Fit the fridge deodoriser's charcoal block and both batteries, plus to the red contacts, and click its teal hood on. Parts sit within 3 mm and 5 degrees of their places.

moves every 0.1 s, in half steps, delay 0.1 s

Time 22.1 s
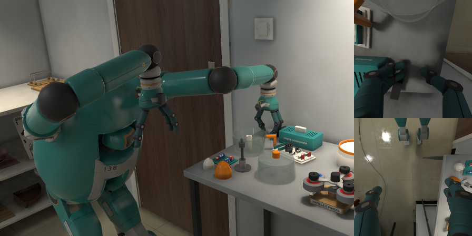C520 R478608528500600500569500572126t500425646i512574647m488574647e428563473 L584654627500600500430500572030t500523645i512476646m488476646e535583572

L522502475t500503501
L524500476
L521500479
L518500484500502500500m500499500
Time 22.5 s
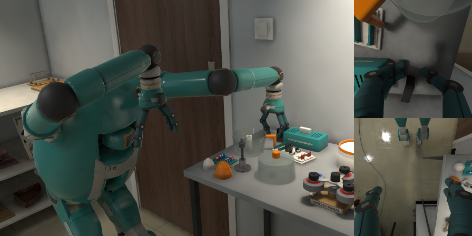C520 R478608528500600500569500572126t500425646i512574647m488574647e428563473 L589654622500600500430500572033t500526645i512475647m488476647e535585571

L508496500505514494500
L498496513507524489500
L493494517509526487500
L494494514507522489500
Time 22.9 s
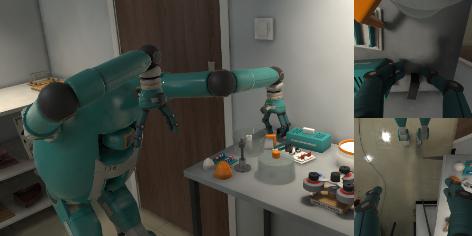C520 R478608528500600500569500572126t500425646i512574647m488574647e428563473 L590653624507600504441501581033t500526645i512475647m488475647e533585569

L497496509505514494500
L497500505503508497500
L499500502
L499500502502502499500
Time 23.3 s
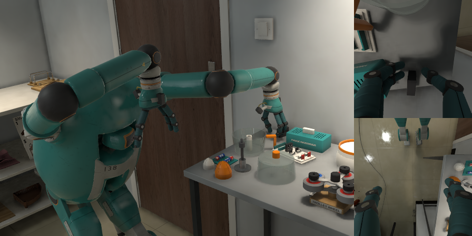C520 R478608528500600500569500572126t500425646i512574647m488574647e428563473 L589653625510599506447500585034t500526645i512475647m488475647e532585568

hold
L500500500
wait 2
L515500508t500499500i500501500
L530500516t500495499i500504499m500503499e520494525
